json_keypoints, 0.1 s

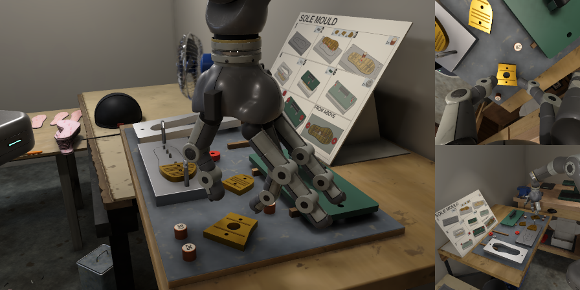R 684 -39 75, -1 0 -100, 98 -20 -1, 40, tips 0 -33 176, 30 125 157, 0 31 178, -30 124 157. Base. Camera 821 -501 332, -31 88 -36, 95 32 -3
{"arm": {"points": [684.9, -38.7, 195.1, 654.1, -32.7, 75.4, 713.0, -44.9, 74.8], "thumb": [0.0, -32.8, 175.9], "index": [30.3, 125.1, 156.6], "middle": [0.0, 30.6, 178.1], "ring": [-30.3, 124.4, 157.2]}, "base": [0.0, 0.0, 0.000]}

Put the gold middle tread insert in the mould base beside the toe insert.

{"arm": {"points": [683.9, -38.3, 191.0, 654.2, -32.4, 71.1, 712.4, -44.7, 70.8], "thumb": [0.0, -33.2, 176.1], "index": [30.3, 125.0, 156.7], "middle": [0.0, 30.6, 178.3], "ring": [-30.3, 124.7, 157.0]}}
